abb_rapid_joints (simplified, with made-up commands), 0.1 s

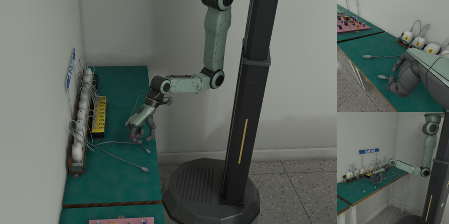R joints -51 -8 117 7 -68 23, 321 393 28, -21 29 -94, 82 57 -1, 5, tips 22 39 129, 24 74 130, 8 53 89, -13 48 80. Torso joints 655. Base. Camera 44 1732 1114, 11 -82 -56, -99 -15 4
MoveAbsJ [-50.7,-8.3,117.4,6.9,-68.3,22.5], v10, fine, tool0;
g_MoveTo 4.9;
Set_thumb [21.9,39.1,128.7];
Set_index [23.8,73.7,130.4];
Set_middle [8.2,52.5,89.2];
Set_ring [-13.3,48.2,79.8];
Set_torso [654.9];
Set_base [0.0,0.0,0.0];

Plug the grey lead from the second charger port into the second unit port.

MoveAbsJ [-48.7,-6.3,115.2,12.4,-71.0,15.0], v300, fine, tool0;
g_MoveTo 4.5;
Set_thumb [22.0,39.8,129.0];
Set_index [23.8,73.6,130.3];
Set_middle [7.5,52.1,89.9];
Set_ring [-13.3,48.1,79.9];
Set_base [0.1,0.0,0.0];
